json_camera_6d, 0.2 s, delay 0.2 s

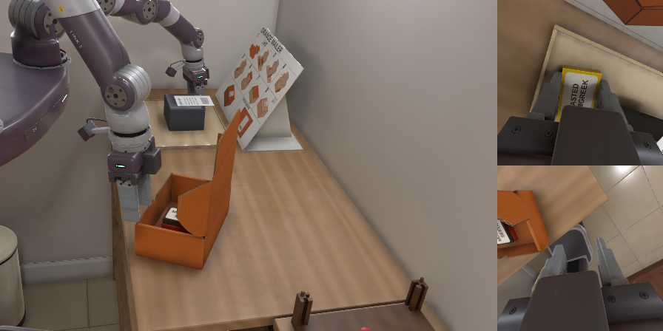R -198 73 996, -1 88 48, -21 47 -86, 44. L -175 -216 1889, 3 84 53, 46 46 -76, 51. Base. Camera 788, 11 -86 -49
{"right": {"position": [-0.198, 0.073, 0.996], "rotation": [0.977, 0.114, -0.179, -0.212, 0.466, -0.859], "gripper": 0.044}, "left": {"position": [-0.175, -0.216, 1.889], "rotation": [0.887, -0.266, 0.377, 0.460, 0.465, -0.757], "gripper": 0.051}, "base": [0.000, 0.000, 0.000]}

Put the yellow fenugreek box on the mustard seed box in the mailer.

{"right": {"position": [-0.198, 0.073, 0.996], "rotation": [0.977, 0.114, -0.179, -0.212, 0.468, -0.858], "gripper": 0.044}, "left": {"position": [-0.176, -0.246, 1.871], "rotation": [0.888, -0.264, 0.377, 0.460, 0.465, -0.756], "gripper": 0.047}, "base": [0.000, 0.000, 0.000]}
